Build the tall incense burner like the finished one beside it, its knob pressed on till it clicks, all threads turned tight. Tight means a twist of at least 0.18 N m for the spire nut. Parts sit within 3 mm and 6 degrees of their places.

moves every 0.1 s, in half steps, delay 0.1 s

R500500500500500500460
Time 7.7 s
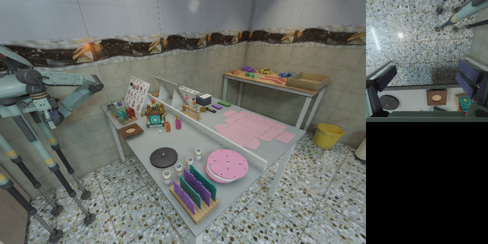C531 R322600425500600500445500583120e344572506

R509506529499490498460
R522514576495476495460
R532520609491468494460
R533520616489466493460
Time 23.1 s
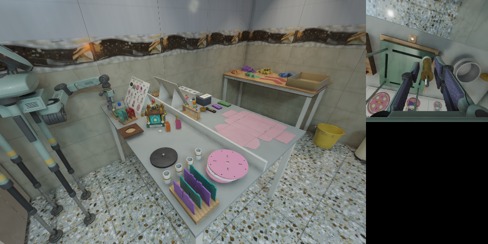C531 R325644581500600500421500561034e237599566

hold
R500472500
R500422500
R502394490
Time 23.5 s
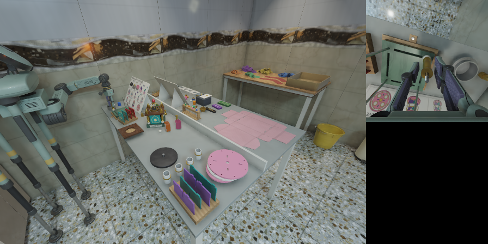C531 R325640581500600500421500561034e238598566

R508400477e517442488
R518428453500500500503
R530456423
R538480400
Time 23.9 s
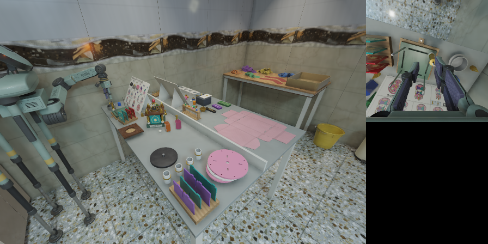C531 R328621574500600501421500561035e241587564

R542492389
R543498385e542466496
R544498383e549462494
R543496385e565482506
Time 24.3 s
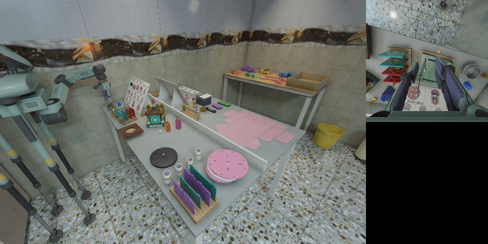C531 R336619553500600501421499561037e249580563

R544498383e580494510
R543498385e592502511
R543496385e598496502
R544498383e610500499
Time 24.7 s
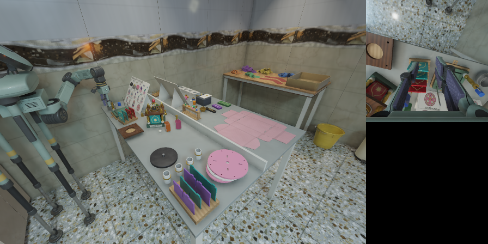C531 R346618524500600501421499561037e265577564

R543498387e612500489
R546498384e624506482
R546496384e619498468
R543498387e617502459
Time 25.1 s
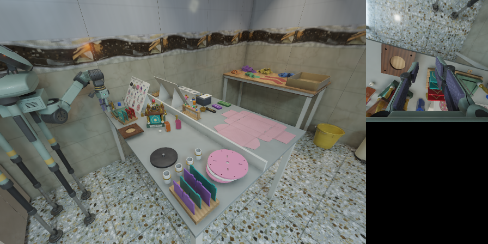C531 R354617502500600501421499561037e290577562

R539498394e607502453
R535498412e594512456
R524498436e569514464
R515500465
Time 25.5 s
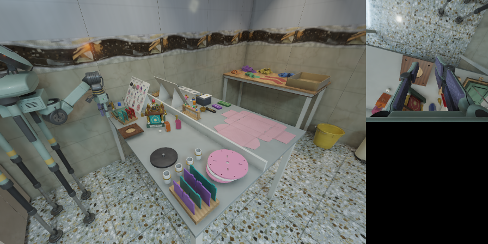C531 R363617478500600501421499561037e313577552

hold
R500498498
hold
hold
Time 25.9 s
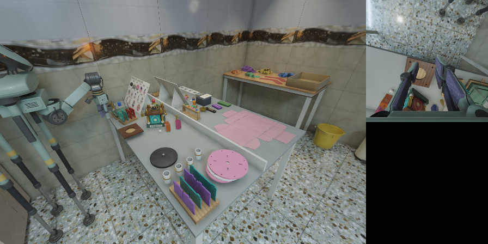C531 R364616475500600501421500561037e318578549

hold
B500499500
B501497500
B501495500
B501494500
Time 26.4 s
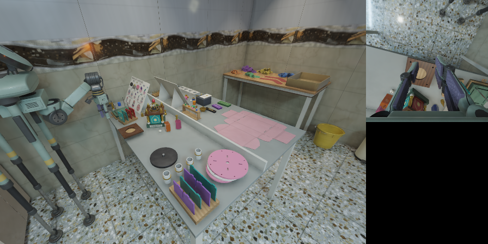C531 R365616474500600500421500561037e318578549

B501492500
R500500500 B502491500
B502489501
B502488501
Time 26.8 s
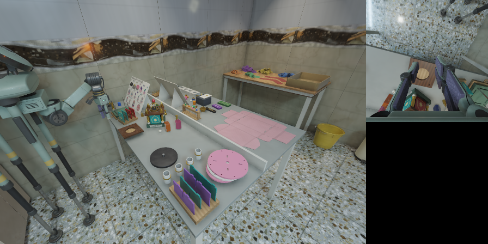C531 R367616472500600500421500561037e320578546

B503486500
B503485500
B503483500
B503482501
